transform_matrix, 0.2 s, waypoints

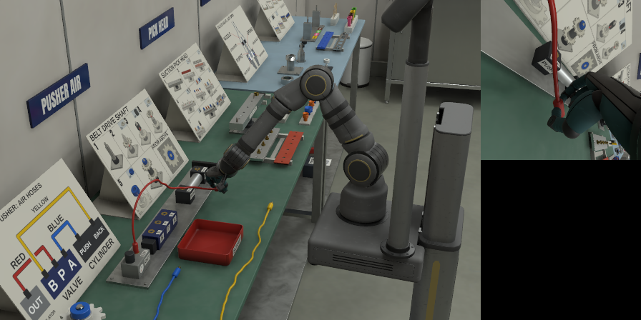R 515 -31 55, -3 -31 -95, 91 -39 10, 3, tips 15 27 91, 16 49 92, 5 36 56. Camera -166 1662 1058, 30 -84 -44, -94 -33 -2
matrix: 0.404 0.914 -0.032 0.515 0.865 -0.393 -0.313 -0.031 -0.299 0.098 -0.949 0.055; gripper: 0.003; thumb: 0.015 0.027 0.091; index: 0.016 0.049 0.092; middle: 0.005 0.036 0.056

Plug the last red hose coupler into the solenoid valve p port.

matrix: 0.484 0.871 0.085 0.522 0.870 -0.468 -0.156 -0.001 -0.096 0.149 -0.984 0.067; gripper: 0.000; thumb: 0.018 0.050 0.075; index: 0.020 0.027 0.074; middle: 0.005 0.036 0.055
